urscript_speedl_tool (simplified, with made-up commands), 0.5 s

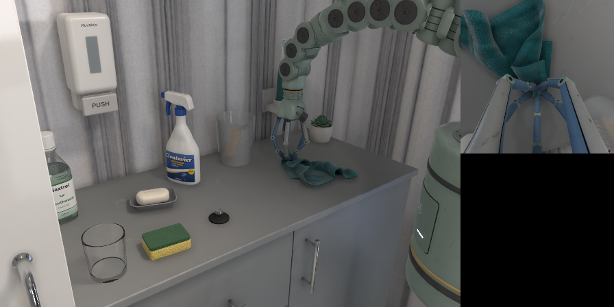R 193 504 1169, 0 100 0, -76 0 65, 14, tips 0 -13 190, 10 -3 190, 8 11 191, -8 11 191, -15 -5 191. Camera 535, 0 39 92, 100 0 0

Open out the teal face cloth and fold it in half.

speedl(in_tool([0.008, -0.020, -0.146, 0.03, 0.02, 0.00]), a=5)
rq_move(76)
set_thumb([0.000, -0.102, 0.000])
set_index([0.100, -0.032, 0.001])
set_middle([0.058, 0.081, 0.001])
set_ring([-0.062, 0.086, 0.002])
set_little([-0.095, -0.031, 0.001])
